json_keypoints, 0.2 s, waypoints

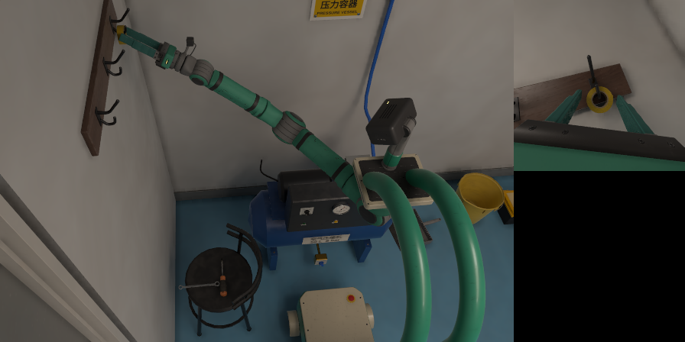R 558 823 1628, 23 86 45, 91 -3 -42, 84. Camera -672 532 2543, 57 -7 -82, -10 -99 2
{"arm": {"points": [529.5, 720.1, 1573.5, 510.8, 824.8, 1649.4, 604.6, 822.1, 1605.7]}}

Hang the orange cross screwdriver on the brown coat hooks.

{"arm": {"points": [524.7, 697.6, 1561.4, 506.0, 802.4, 1637.2, 599.8, 799.6, 1593.5]}}
